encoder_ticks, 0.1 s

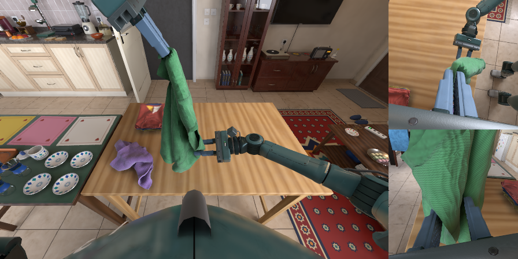R joints 43 40 -69 90 141 -40 -113, 449 -11 984, 5 98 -20, 95 1 31, 30. L joints 108 37 -69 95 113 -88 -26, 450 67 1333, 15 -50 -85, -98 0 -18, 4. Torso joints 497. Base. Head 0 45. Camera 111 0 1427, 71 0 -71, 0 -100 0
2537,2506,1265,3071,3653,1598,767,30,3272,2467,1265,3128,3332,1048,1751,4,497,0,0,2048,2048,2561

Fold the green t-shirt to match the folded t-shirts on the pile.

2534,2511,1266,3079,3652,1605,770,30,3272,2467,1266,3129,3331,1049,1751,0,497,0,0,2048,2048,2561
